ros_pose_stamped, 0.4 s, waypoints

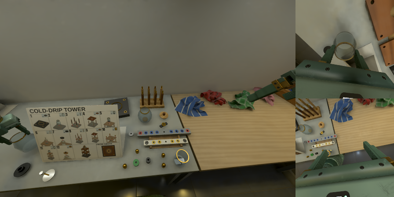R 332 -398 411, 37 0 -93, -1 -100 0, 110. L 426 623 130, 0 0 -100, 70 -71 0, 57. Base. Head -5 43. Camera 140 -7 608, 73 -6 -68, -8 -100 0
right_pose: {position: {x: 0.3317, y: -0.3984, z: 0.4107}, orientation: {x: 0.982, y: -0.002, z: 0.191, w: 0.002}}
right_gripper: {position: 0.1100}
left_pose: {position: {x: 0.4258, y: 0.6228, z: 0.1302}, orientation: {x: 0.925, y: 0.381, z: -0.002, w: 0.001}}
left_gripper: {position: 0.0569}
base: {forward: 0.0000, left: 0.0000, turn_left: 0.000}
head: {pan: -0.082, tilt: 0.742}

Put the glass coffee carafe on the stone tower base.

right_pose: {position: {x: 0.3310, y: -0.3984, z: 0.4108}, orientation: {x: 0.982, y: -0.002, z: 0.191, w: 0.002}}
left_pose: {position: {x: 0.3191, y: 0.6417, z: 0.2262}, orientation: {x: 0.937, y: 0.348, z: -0.003, w: 0.004}}
left_gripper: {position: 0.0469}
base: {forward: 0.0000, left: 0.0001, turn_left: 0.000}
